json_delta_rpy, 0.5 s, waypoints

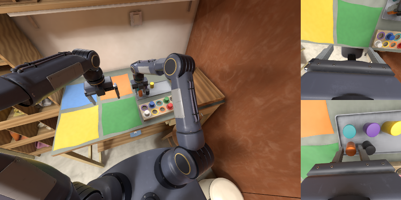R 587 -143 42, 0 0 -100, -1 -100 0, 46. L 441 67 228, 0 0 -100, 0 -100 0, 110. Base. Camera 43 -26 674, 57 -21 -80, -34 -94 0

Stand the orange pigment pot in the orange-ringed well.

{"right": {"position": {"x": -0.1, "y": -0.3, "z": 0.0}, "grip": 0.40}, "left": {"rotation": {"roll": 0.0, "pitch": 0.1, "yaw": 0.0}}}
